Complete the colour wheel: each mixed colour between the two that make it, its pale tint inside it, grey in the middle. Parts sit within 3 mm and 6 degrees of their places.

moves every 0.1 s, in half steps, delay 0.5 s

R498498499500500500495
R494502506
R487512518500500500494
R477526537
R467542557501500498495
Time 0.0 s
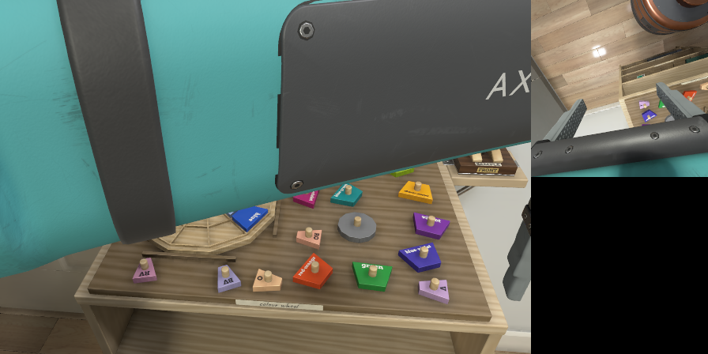C537 R567574303500600500402500520110

R457556577
R449568593501500498495
R444574602
R443578606502500501495
R445574600502500501500
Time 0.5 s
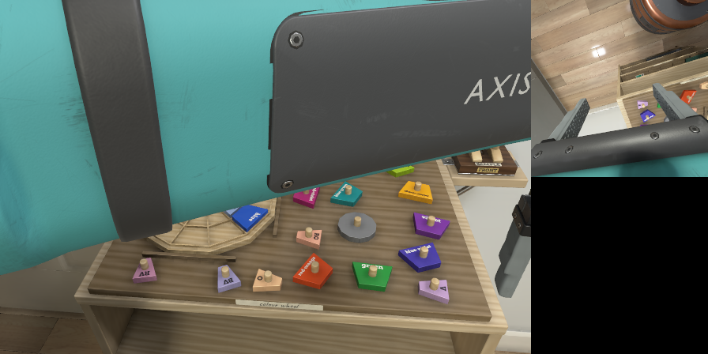C537 R565577307500600500402500520094

R450568591502500501495
R460552572
R470538552
R481522531
hold
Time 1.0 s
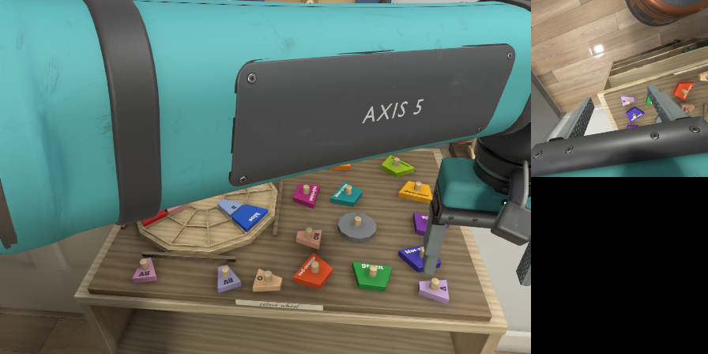C537 R555592327500600500402500520084

R495502504
hold
hold
hold
hold
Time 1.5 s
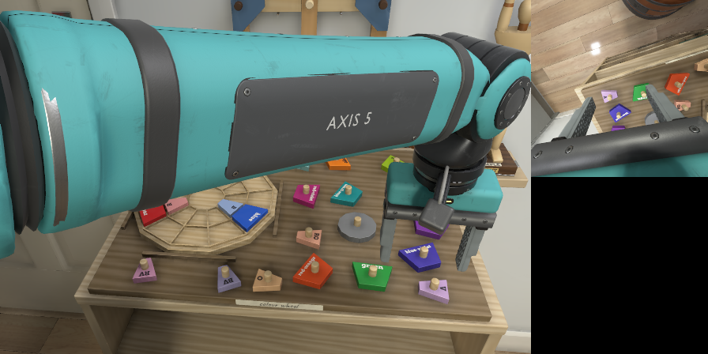C537 R548602340500600500402500520079

R497494498
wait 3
R497498501500500500488
R492508509
R485520521500500500481
R474540538
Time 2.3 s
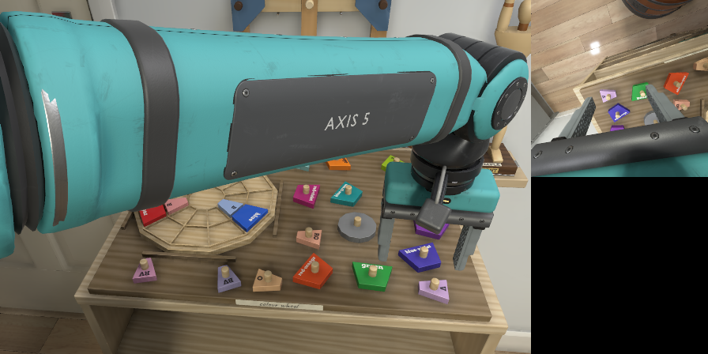C537 R547602340500600500402500520079

R467554553500500500487
R463562559
R462562561500500500488
R468550551
R475538536
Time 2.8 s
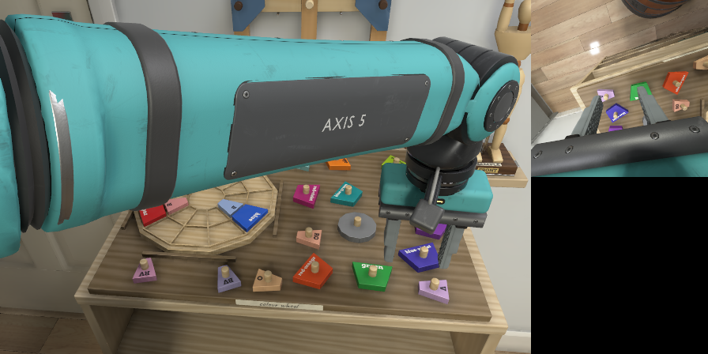C537 R546604342500600500402500520055

R486520519
hold
hold
hold
R498510499
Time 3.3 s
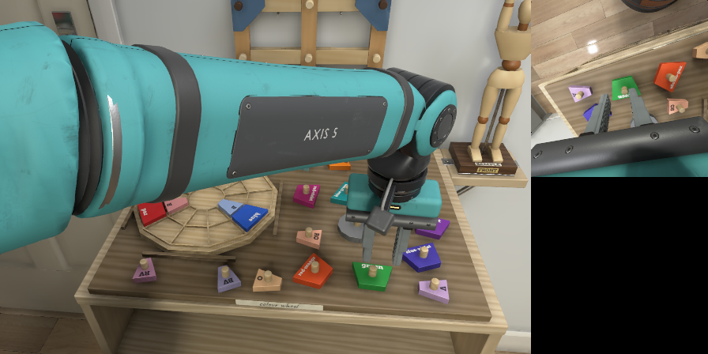C537 R540617354500600499402500520030

R499522502
R499532502
R499532502
R498528499
R498520499
R498512499
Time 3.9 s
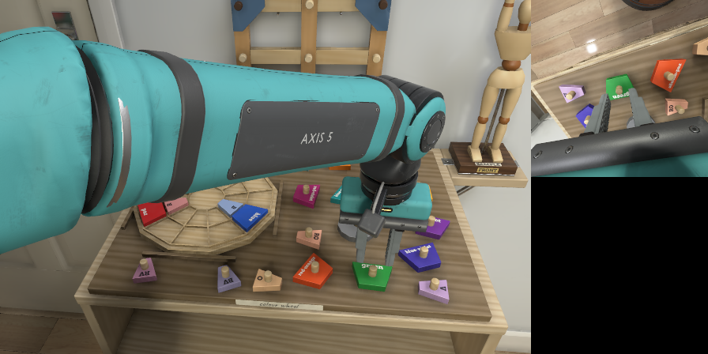C537 R538619356500600500402500520030

R498504499501500498470
hold
hold
hold
R498494499
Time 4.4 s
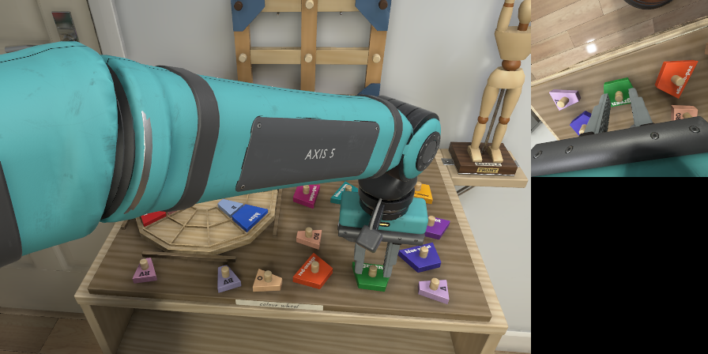C537 R539626356500600500402500520030

R498474499
R497452501
R490434508500504500500
R481430519500510500500
R466442540500520500500
R451454559500528500500
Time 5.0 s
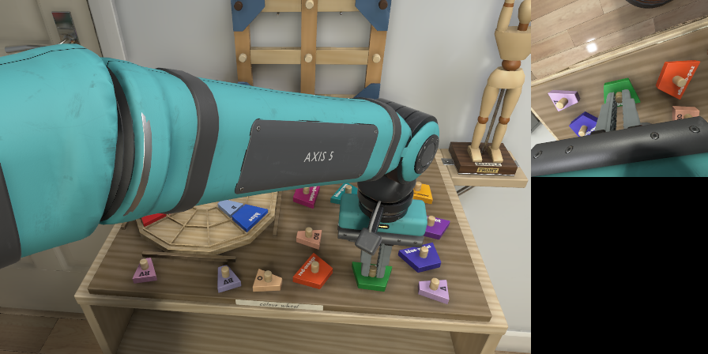C537 R539626356500600500402500520010

R433474581500540500500
R420486599502548501500
R409494608502552501500
R406498613502554501500
R405498615502554501500
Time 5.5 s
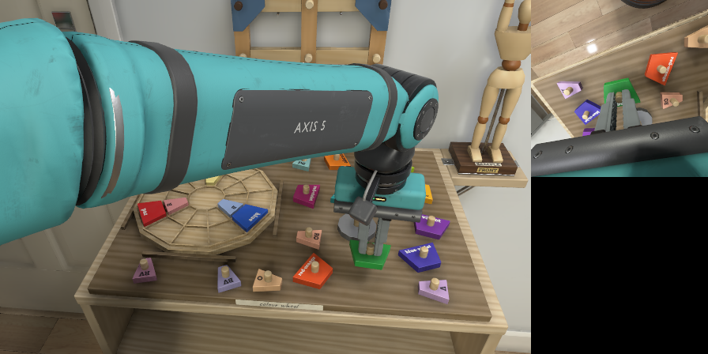C537 R536615359501600500403501525010

R407498616502556501500
R406498613502556501500
R409500613500554500500
R415506603500550500500
R425510590500544500500
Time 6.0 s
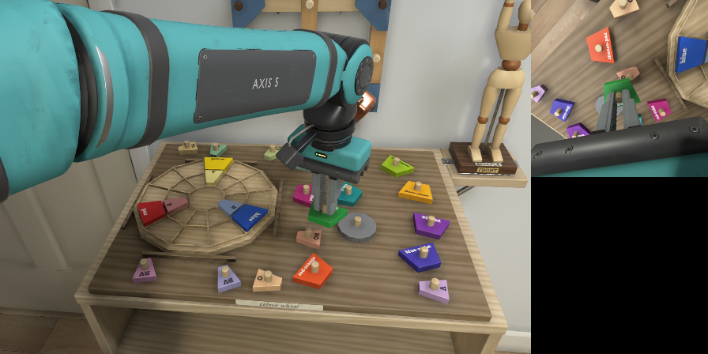C537 R521612379500600500417500555010

R443510568502534501500
R460508548502524501500
R479504527
hold
hold
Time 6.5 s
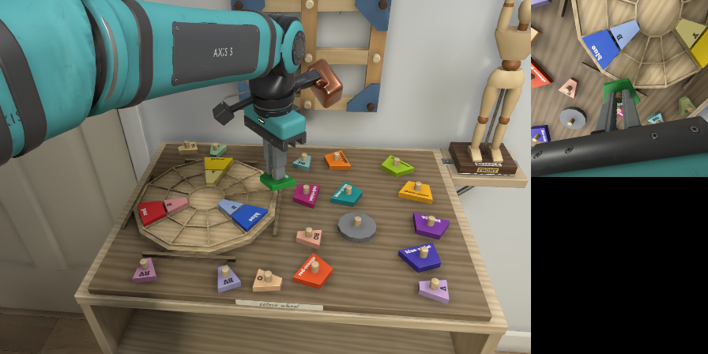C537 R502612403501600499445501583010

hold
R498512496
R498524496500502500500
R499534497
R501534498
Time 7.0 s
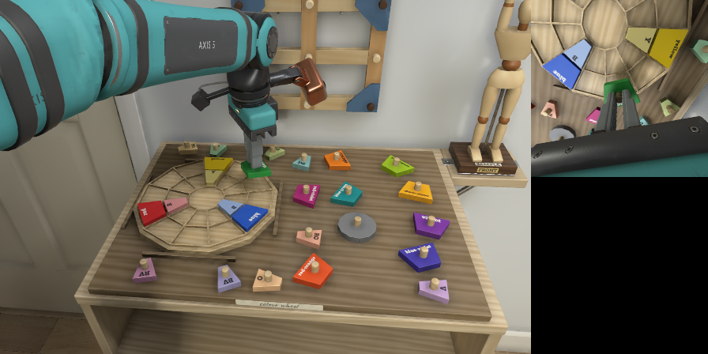C537 R493614414500600500460500592010

R499528497
R499520497
R498510499
R498504499500500500511
R498502499
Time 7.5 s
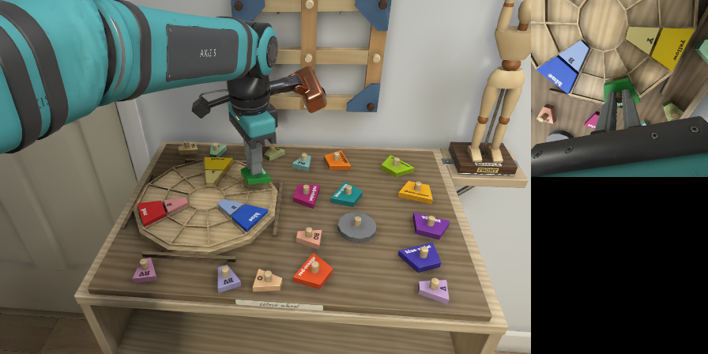C537 R493619414500600500461500592010

hold
hold
R498494499
R498482499
R501470498501500498508
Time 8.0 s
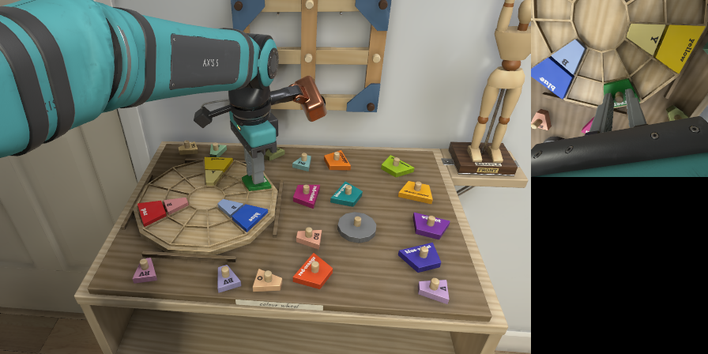C537 R493623414500600500461500592021

R510460504501504498500
R522458509500510500500
R544464520500520500500
R565474531500528500500
R591484543500540500500
R611492553500548500500
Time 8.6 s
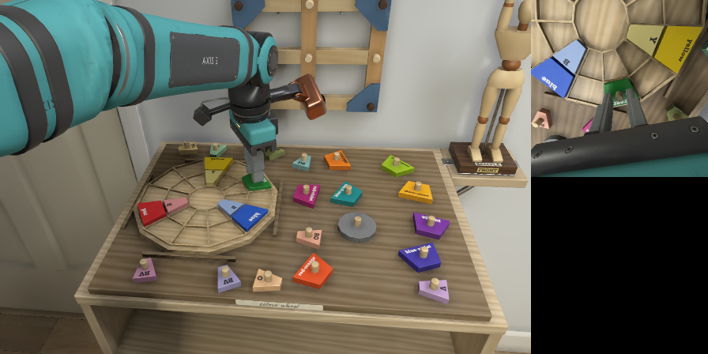C537 R493621414500600500461500592027

R624498558500552500500
R626504559500554500500
R615512553500550500500
R601518546501544498500
R575520535501532498500
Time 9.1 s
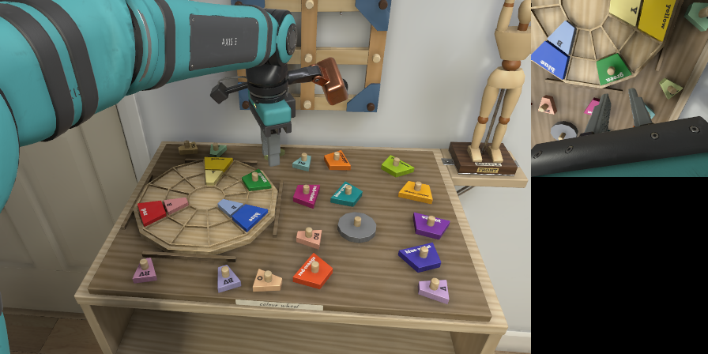C537 R503614418500600500475500597029

R552518526501522498500
R528510512501512498500
R511502505
hold
hold
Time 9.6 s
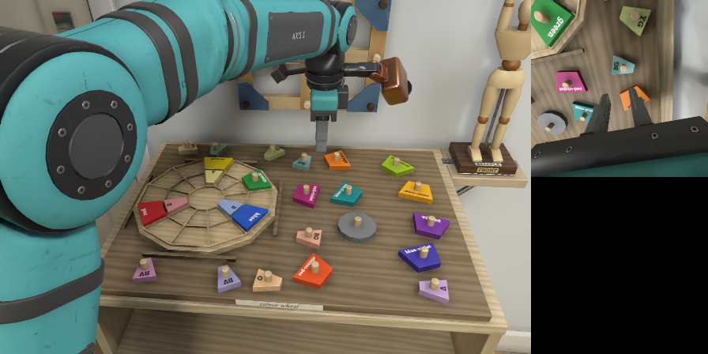C537 R528616430499600500512500599029

hold
R498510499
R498522499
R497532501
R497532501
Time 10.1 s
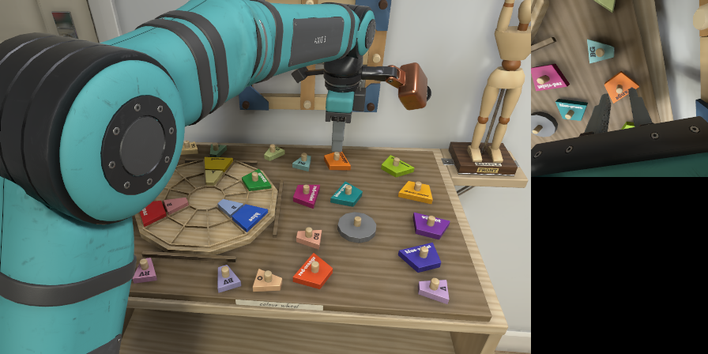C537 R536619434500600500522500598029

R497526498
R497518498
R498510499
R498504499500500500470
hold
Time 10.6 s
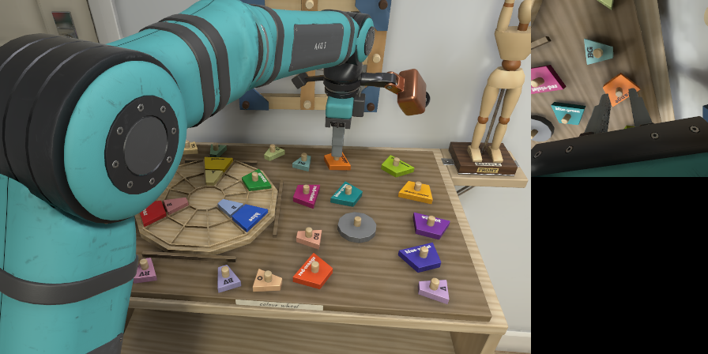C537 R536623434500600500522500598029

hold
hold
R498492499
R498474499
R497450498
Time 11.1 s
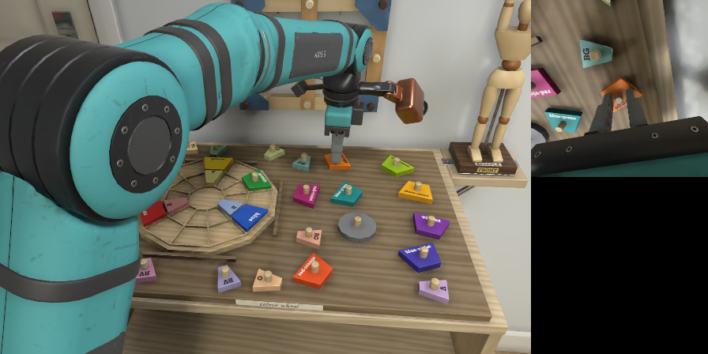C537 R536626434500600500522500598012

R486434489500492500500
R472430478500482500500
R448442458500464500500
R425454439500448500500
R398472418500430500500
R378484408500416500500
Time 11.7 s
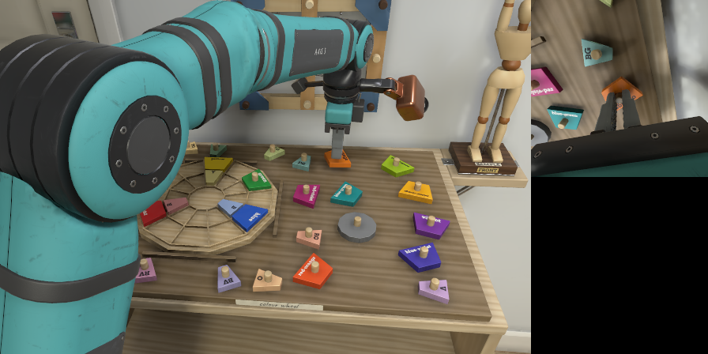C537 R536623434500600500522500598010

R367494408500406500500
R364498416500400500500
R365498430500400500500
R368498444499400502500
R370498464499400502500
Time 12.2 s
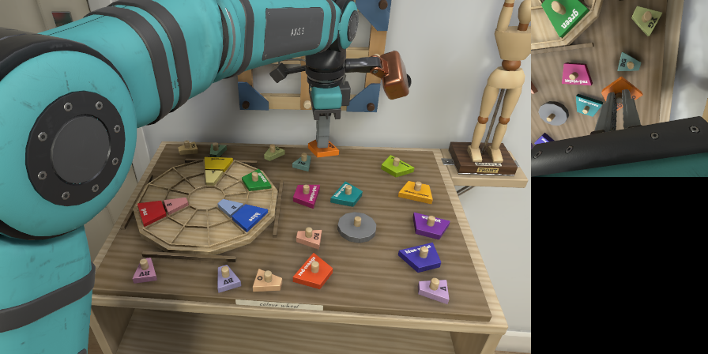C537 R524613425500600500494500600010

R371498481499400502500
R372498501500402500500
R375498516500402500500
R376498533499402502500
R381500544499402502500
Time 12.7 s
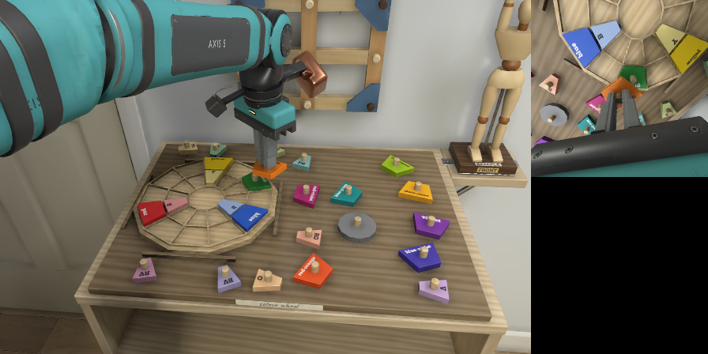C537 R497612408501600500430500572010

R389504549499410502500
R404508549501420503500
R427510542501440503500
R449510532501458503500
R472506518499476502500
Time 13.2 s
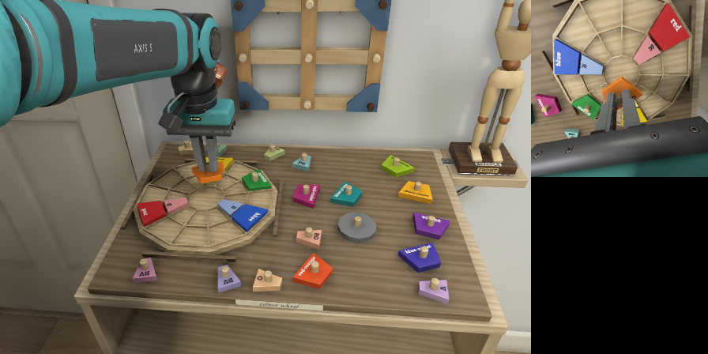C537 R470612408501600500400501507010

hold
hold
hold
hold
hold
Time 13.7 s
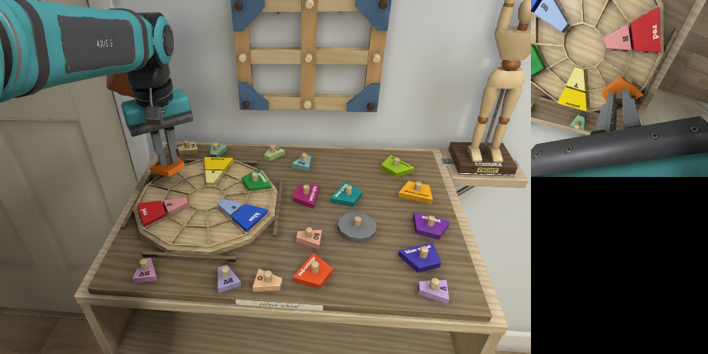C537 R451614417501600500411501454010

hold
hold
R503498499
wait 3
R499496497
hold
R499504497
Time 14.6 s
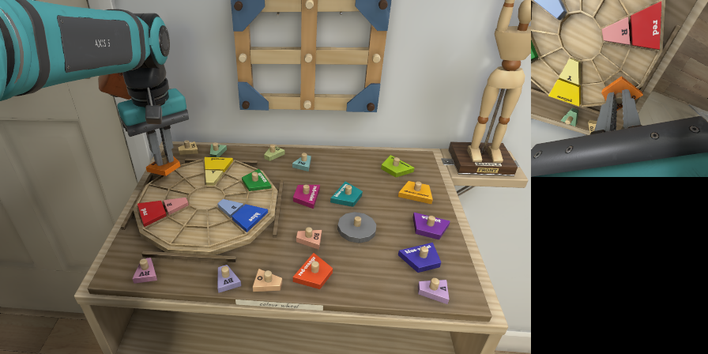C537 R450615419500600500413500450010

R499518497
R499530497
R501534498
R501530498
R502524497
R499516497
hold
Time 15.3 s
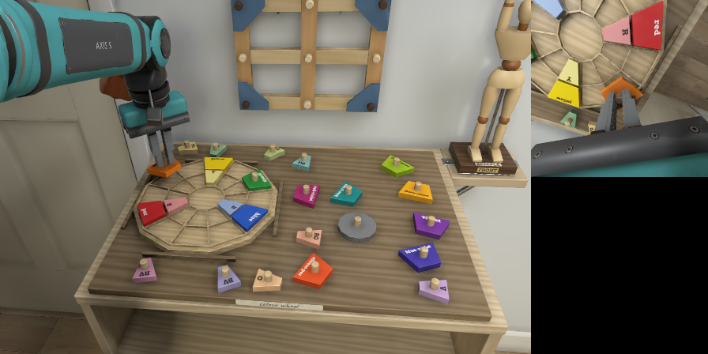C537 R450617419500600499413500450010

R499502497502500501511
R501500498
hold
hold
R499490497
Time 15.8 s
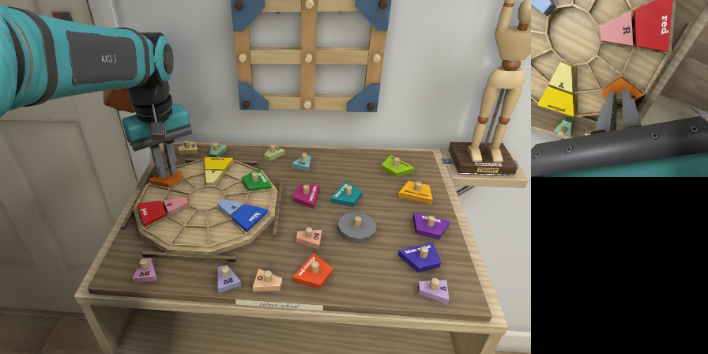C537 R450622418500600500413500450010

R499476497
R507464497501500498508
R519458493
R542460486500498500500
R569468477
R600478468
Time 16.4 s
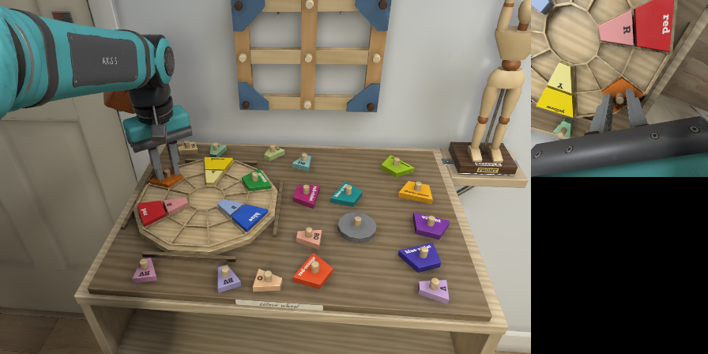C537 R450623419500600500413500450021

R629488460500498500500
R646494454
R655496451
R658498450499498497500
R660498451499496497500
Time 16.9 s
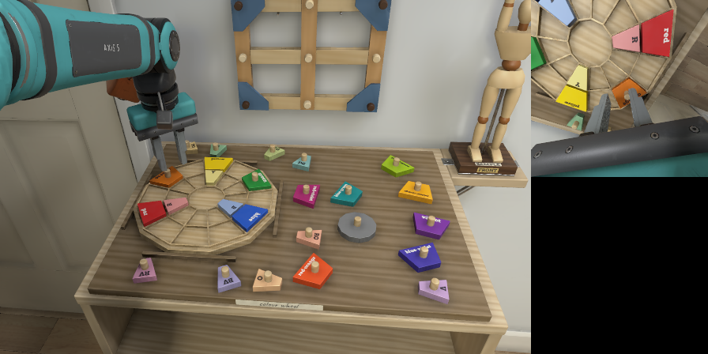C537 R456616417500600500414500449029

R660498451
R660498451
R658498450501498498500
R658498450
R658496450499496497500
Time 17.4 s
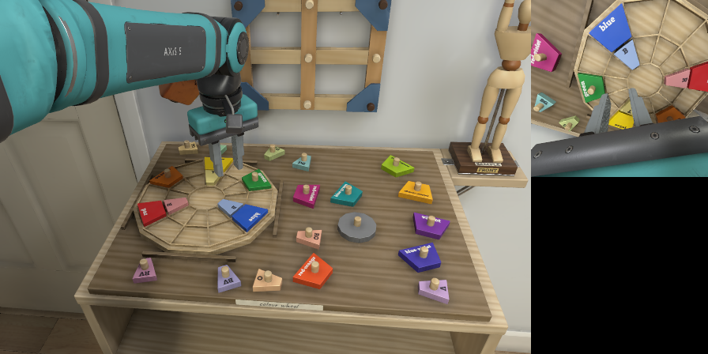C537 R485614408499600500414500449029

R658496450
R660498451498496499500
R658502450
R652508453
R637514458499498497500
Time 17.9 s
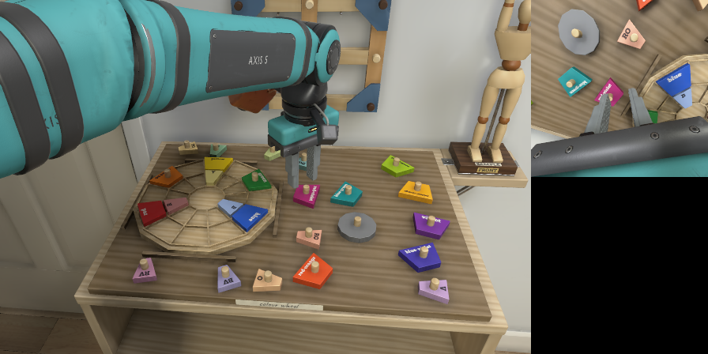C537 R518614398499600501415500447029

R611518465
R582518474
R551514482
hold
hold
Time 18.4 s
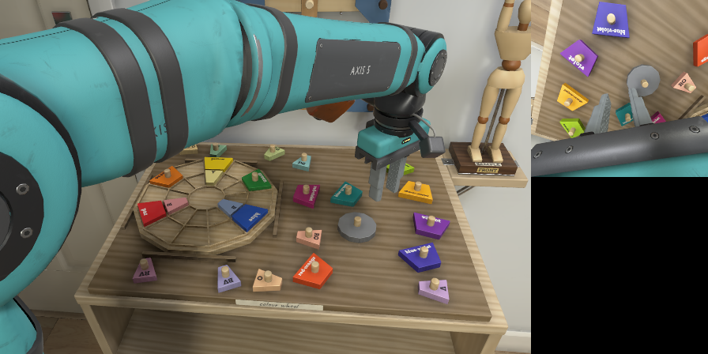C537 R552615388499600500417499445029

hold
R498498499
hold
hold
hold
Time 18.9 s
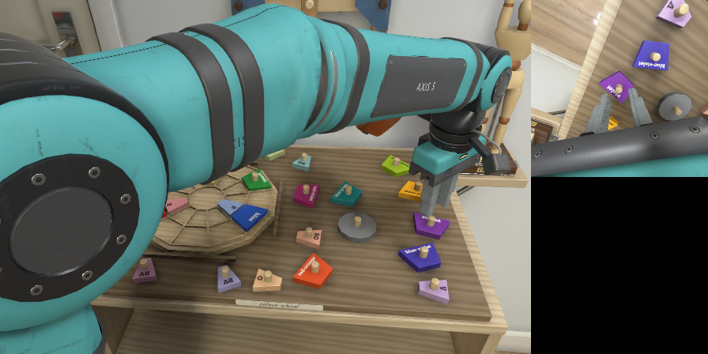C537 R569619383500600500417500444029

hold
R496496500
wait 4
R498510499
R497522498
R497532498
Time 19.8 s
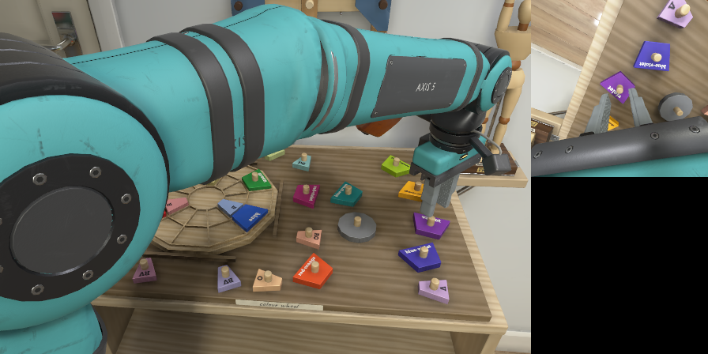C537 R569619383500600500417500444029

R498532499
R498526499
R498518499
R498510499
R498504499500500500470
hold
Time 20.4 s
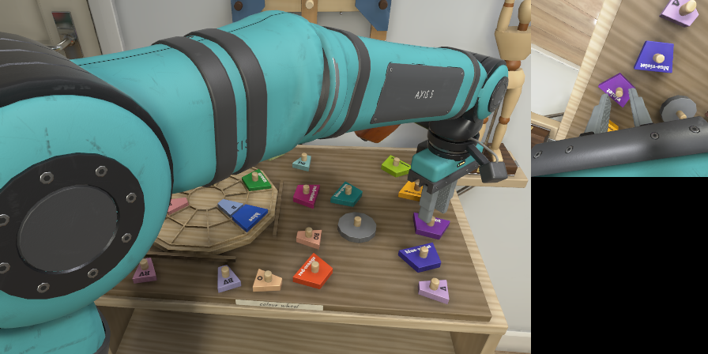C537 R569622383500600500417500444029

hold
hold
R498494499
R498474499
R497452498
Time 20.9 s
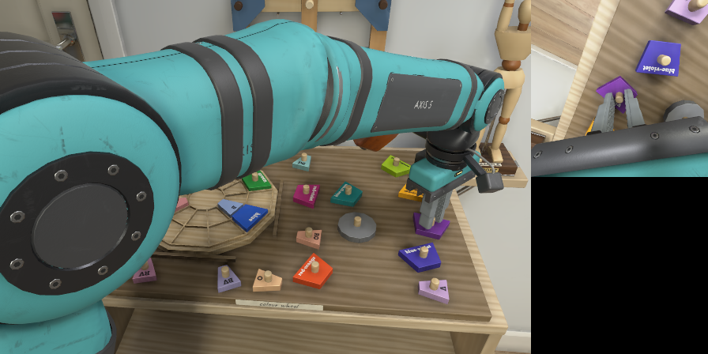C537 R569626383500600500417500444011

R487432499500508500500
R472430496500520500500
R450440497500538500500
R428454495500556500500
R400472494500576500500
R379486493500592500500
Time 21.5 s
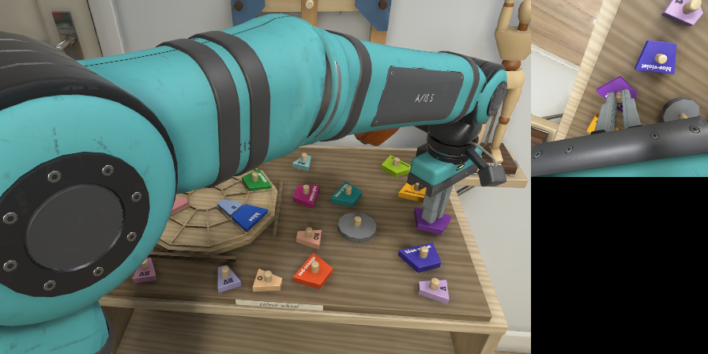C537 R569622383500600500417500444010

R368494493500602500500
R363496493503608499500
R363498493503608499500
R363498493502608501500
R363498493500608500500
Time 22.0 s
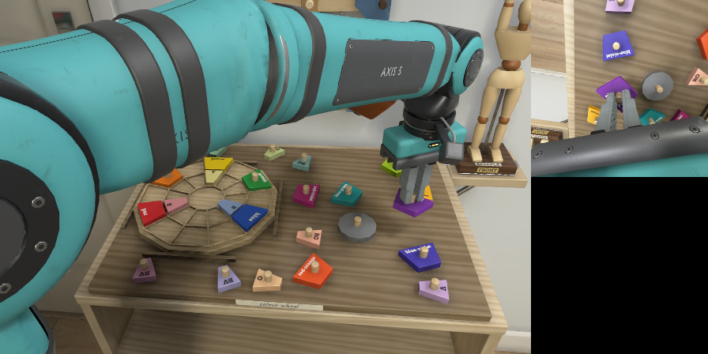C537 R555612382500600500403500478010

R363498493500608500500
R362496492500610500500
R362496492502608501500
R363498493502608501500
R365498494502608501500
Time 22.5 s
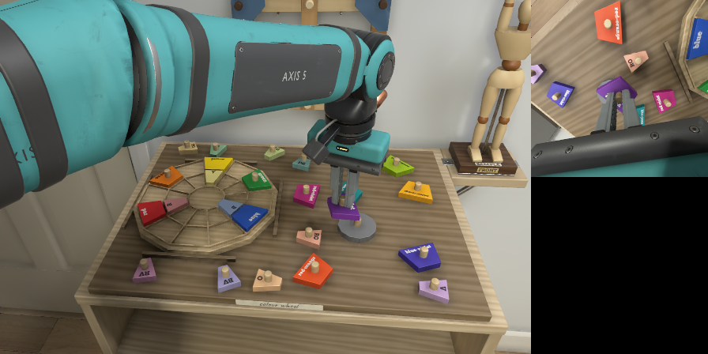C537 R527612381500600500415500553010

R365500494499610502500
R365502494499608502500
R377504494499598502500
R391508493501586503500
R418508496501566503500
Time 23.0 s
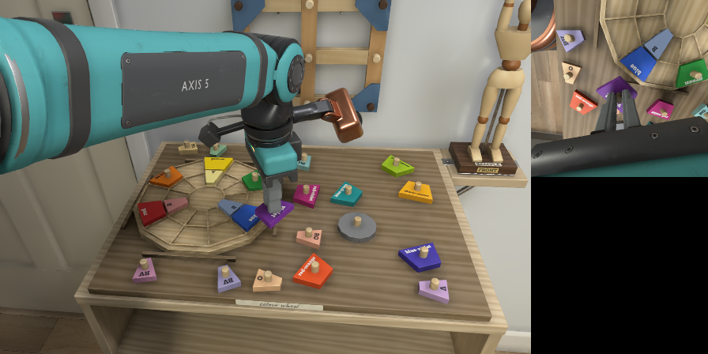C537 R499612380501600501478500598010

R441510496501546503500
R468506499499526502500
R485502498500512500500
hold
hold
